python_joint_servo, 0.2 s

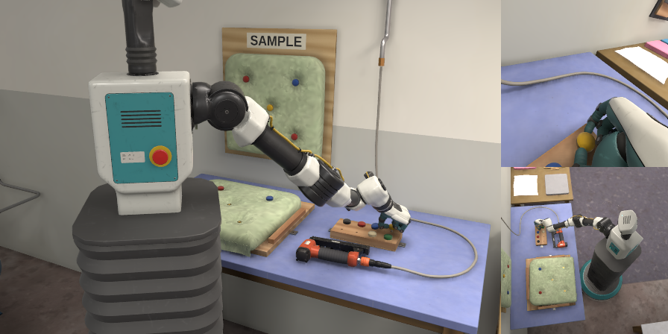R joints 4 48 46 15 -36 92, 325 -759 16, 34 -2 -94, -5 -100 0, 11, tips 18 28 106, 18 64 108, 6 44 65, -10 41 58, -21 40 53. Torso joints 451. Base. Camera -1101 -129 749, 94 -10 -32, -11 -99 -1
arm.servo_j([0.065, 0.835, 0.810, 0.256, -0.630, 1.608])
arm.gripper.move(0.011)
arm.move_thumb(0.018, 0.028, 0.106)
arm.move_index(0.018, 0.064, 0.108)
arm.move_middle(0.006, 0.044, 0.065)
arm.move_ring(-0.010, 0.041, 0.058)
arm.move_little(-0.021, 0.040, 0.053)
torso.move(0.451)
base.move(0.000, 0.000, 0.000)

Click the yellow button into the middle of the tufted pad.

arm.servo_j([-0.068, 0.931, 1.003, 0.332, -0.727, 1.690])
arm.gripper.move(0.010)
arm.move_thumb(0.017, 0.028, 0.105)
arm.move_index(0.019, 0.060, 0.106)
arm.move_middle(0.006, 0.045, 0.066)
arm.move_ring(-0.010, 0.042, 0.059)
arm.move_little(-0.021, 0.041, 0.052)
